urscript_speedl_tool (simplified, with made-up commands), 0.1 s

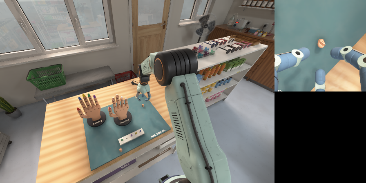R 44 610 578, 0 100 -1, 86 1 51, 39, tips 0 -28 146, 24 14 146, -24 14 146. Base. Camera 712, 0 68 73, 100 0 0

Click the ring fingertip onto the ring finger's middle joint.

speedl(in_tool([-0.005, 0.009, 0.102, 0.00, 0.00, 0.03]), a=5)
rq_move(185)
set_thumb([0.000, 0.000, 0.000])
set_index([0.000, 0.000, 0.000])
set_middle([0.000, 0.000, 0.000])
set_base([0.000, 0.000, 0.00])
